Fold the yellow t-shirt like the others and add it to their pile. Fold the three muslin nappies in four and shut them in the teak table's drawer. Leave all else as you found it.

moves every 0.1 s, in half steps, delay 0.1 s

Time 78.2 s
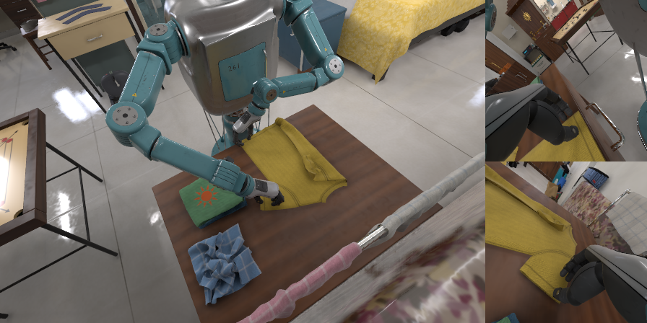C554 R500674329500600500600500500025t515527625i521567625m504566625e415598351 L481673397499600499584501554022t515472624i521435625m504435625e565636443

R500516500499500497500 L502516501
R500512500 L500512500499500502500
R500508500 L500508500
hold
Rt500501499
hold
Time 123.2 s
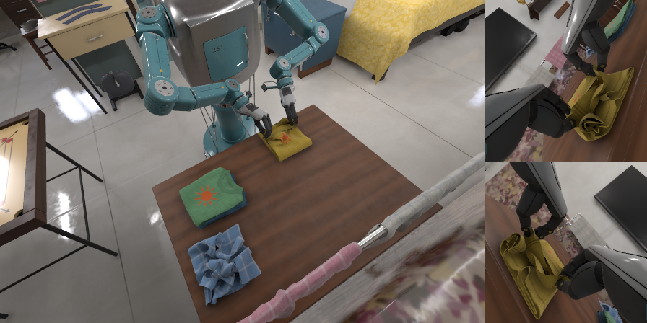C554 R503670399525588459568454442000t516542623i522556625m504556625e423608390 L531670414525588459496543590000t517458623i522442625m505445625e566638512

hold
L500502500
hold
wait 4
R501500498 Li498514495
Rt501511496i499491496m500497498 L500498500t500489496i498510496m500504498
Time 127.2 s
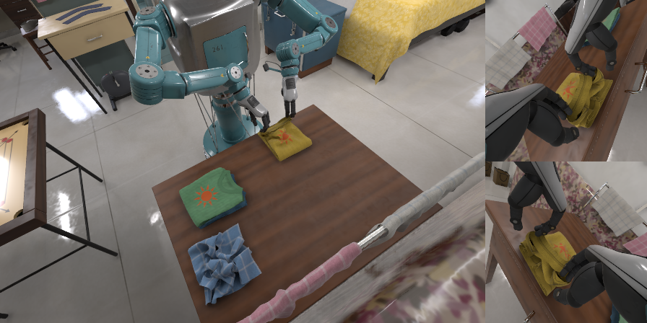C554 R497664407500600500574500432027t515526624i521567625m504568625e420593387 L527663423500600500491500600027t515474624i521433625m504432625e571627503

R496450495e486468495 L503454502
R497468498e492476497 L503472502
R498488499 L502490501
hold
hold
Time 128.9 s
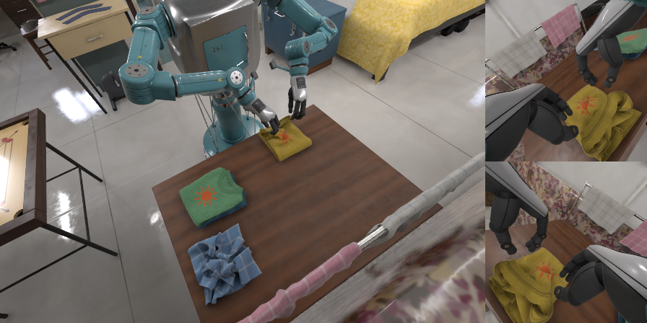C554 R508657395517598512567497426020t515530623i521564625m504566625e415591386 L530657411481598492472503596022t515471624i521434625m504434625e570627500

R524512475506504487500t500500501i500499500 L509508472492486512500t500499500i500502500m500501500
R520512482504504491500t500507498i499495498m500497499 L506510477493490510500t500496499i500504499m500502499
R514512487505504493500t500502500i500498500m500499500 L504512483494492508500t500503501i500498501m500500501
R508516491503502495500t500508498i500495499m500497499 L502514489t500498500i500501500m500501500
R503520495t500498501i500502501m500500501 L502516494499496502500t501491498i500505499m500503499
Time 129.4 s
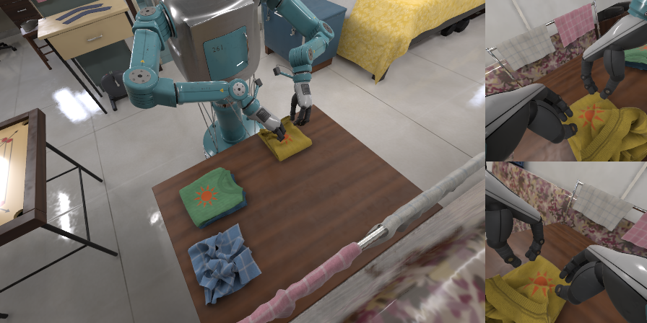C554 R513660389527595517564496423014t515533623i521561625m504564625e415596386 L531659404473595484462504592015t515468624i521438625m504437625e567631499

R500526500t500496501 L499524497t500502501i500499500m500499500
R499534502 L500532500i500497501m500499501
R499538502 L499540502
R499538502e504520505 L499542502
R499534502e504516505 L498540503
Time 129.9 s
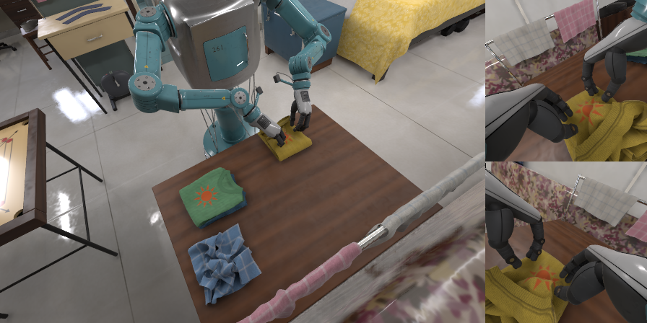C554 R514668389527595517564496423018t515531624i521563625m504564626e416601387 L531667404472595484460504592017t515469624i521437626m504437626e565634500

R498530503e502516504 L498534503
R498518503 L499522502
hold
hold
hold
Rm500499499
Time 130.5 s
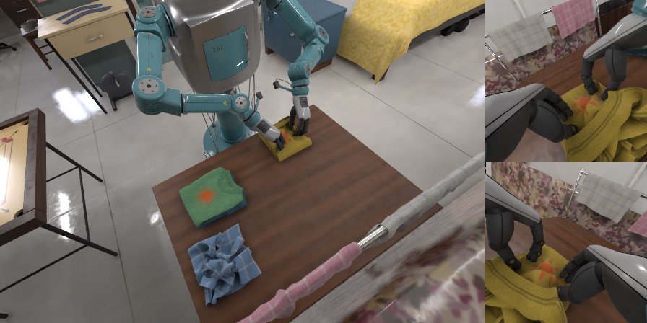C554 R513673390527595517564495423018t515531624i521563625m504564626e416604388 L531673404472595484460504592018t515469625i521437626m504437626e564636502

hold
R501502498503500502500 L500500500503500502500
R502502497512500508500 L501502498512500508500m500500499e507486486
R502502497518500512500t500499500i500501500m500501500 L502502497516500511500t500501500m500499499
R502502497521500512500 L503502495518500512500
R500502500516500509500t500497500i500503500m500503501 L501502498515500510500t500503500i500498500m500497500
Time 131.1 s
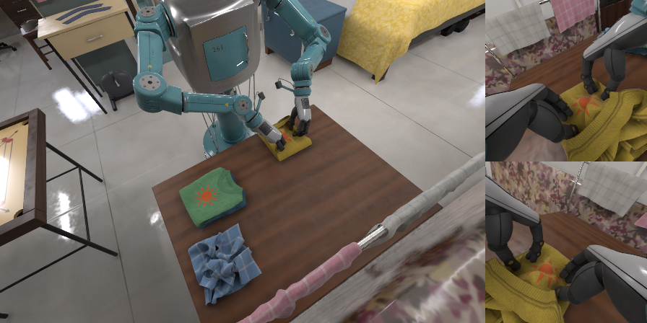C554 R513673390522594526564506423018t515530624i521563625m504564625e418601388 L531673404467594492460494592018t515470625i521437626m504436625e565634499

R499502502505500503500 L499502502
R497502505t500496500i500504500m501505501 L497502505500500500500t500504500i500496500m500495501
R495502507497500498500m501505500 L498502506497500498500m500495501
R495502504t500496500i500504500m500507500 L498502506t500505500i500495500m500493501
R497502505498500499500m500506500 L498502506498500499500
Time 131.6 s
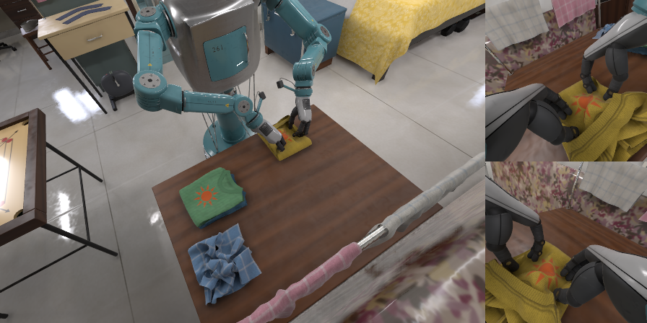C554 R513673390520594529564510423027t515526624i521568625m505568625e419600388 L531673405465594495461490591026t515474624i521433626m504432625e565633498

R497502505498500499500t500495500i500504500m500508501 L498502506498500499500t500505500i500496500m500493501
R497502505 L497502505498500499500t500505500i500497500m500494501
R495500504498500499500t500493500i500504500m499508501 L497502505498500499500t500507500i500496500m500492501
R496502502498500499500t500494500m499507501 L498504506498500499500t500505500
R498502503498500499500t500492500i500504500m499508501 L498504506498500499500t500504500i500496500m500492500
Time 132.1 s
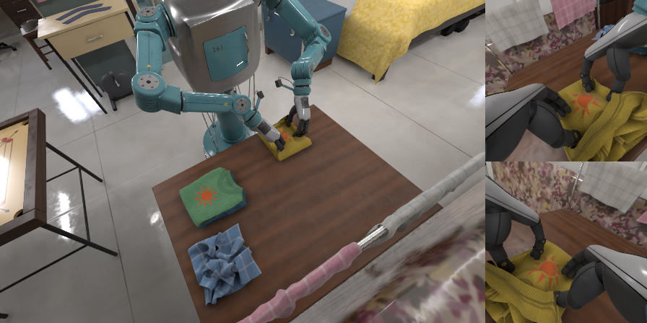C554 R512673392521594527564508423040t515520624i521574625m504576625e418601388 L530673406466594493461492592040t515481624i521426626m504424625e565634499

R498502503t500494500 L499502504498500499500t500503500i500497500
R496502502498500499500t500492500i500504500m500508500 L499502504t500505500i500495500m500492500
R495502504t500493500i500503500m500508500 L498502503t500505500i500497500
R495502504t500491500i500505500m500509500 L498502503498500499500t500507500i500496500m500493501
R497502505t500492500m499507501 L499502504t500506500i500497500m500494501
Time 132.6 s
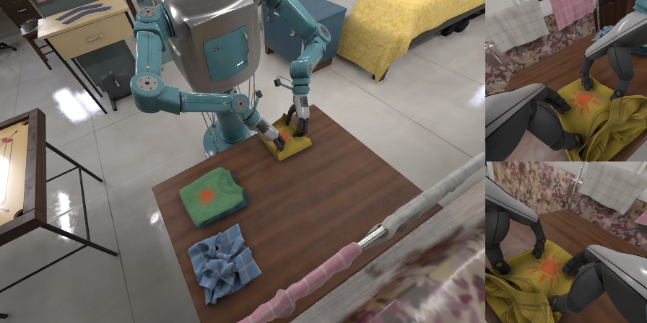C554 R511673393522594526564506423054t515512624i521579625m504583625e416602388 L530673408467594492461494592052t515486624i521421626m504418625e565634501

R498502503t500493500i500504500m499507501 L498502506t500506500i500496500m500493501
R498502503498500499500i500503500 L497502505i500497500
R497502505t500497500i500504500m500507500 L498502503t500506500i500495500m500493500
R497502505t500500501 L499502504500500500500t500503500
R496502502t500499500i500504500m500506500 L499502504t500503500i500496500m499493500
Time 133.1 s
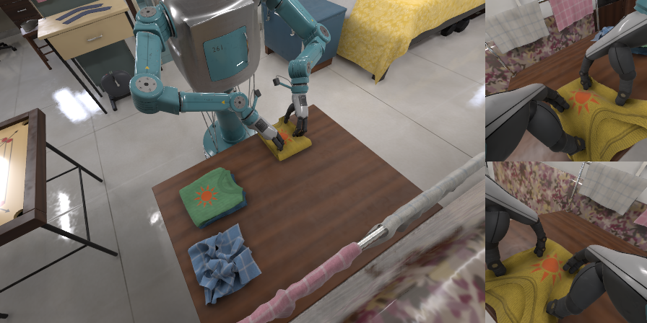C554 R510673394523594525564505423069t515504624i521585625m504590625e415602388 L529673409467594491461495592066t515494624i521415626m505411625e565635502

R496502502i500503500m500505501e501494498 L499502504t500501500i500497500
R498502503500500500500t500497500i500505500m500506501 L499502504498500499500t500504500i500496500m499493500
R498502503t500497500 L498502506
R497502505t500494500i500504500m499506500 Lt500505500i500496500m499494500
R497502505500500500500 L498502503
